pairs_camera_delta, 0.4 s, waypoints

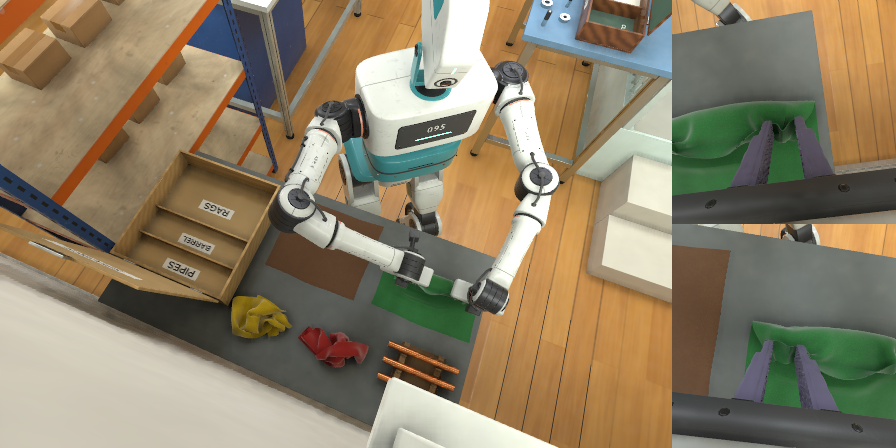R 197 145 1163, 11 18 98, 92 34 -17, 30. L 372 209 1133, 11 18 98, 92 35 -17, 29. Base. Camera 1983, -2 -41 -91

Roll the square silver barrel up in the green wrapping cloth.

R: position x=-1 y=-12 z=-31 rotation rx=-5.2 ry=-1.0 rz=+4.4 | L: position x=+2 y=-14 z=-31 rotation rx=-5.7 ry=-2.7 rz=-0.8
